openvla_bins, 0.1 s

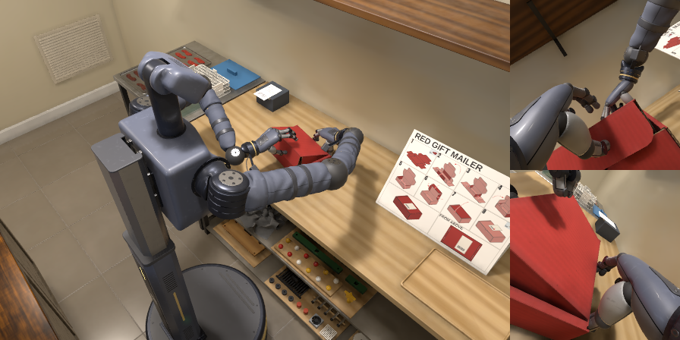R 274 -88 1670, -7 53 85, -46 -77 44, 84, tips 13 -3 124, 22 96 125, 6 96 125, -10 40 66, -22 39 60. L 134 -99 1583, 79 13 60, -46 77 44, 56, tips 13 -8 124, 23 -78 125, 6 -78 125, -10 -40 66, -21 -39 60. Base. Camera 1975, -5 -71 -70

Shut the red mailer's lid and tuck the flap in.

128 128 128 128 128 128 223 128 128 129 128 128 128 128 128 128 128 128 128 128 128 128 130 129 130 128 128 128 125 129 127 129 128 129 128 128 130 128 128 128 128 128 128 128 128 128 128
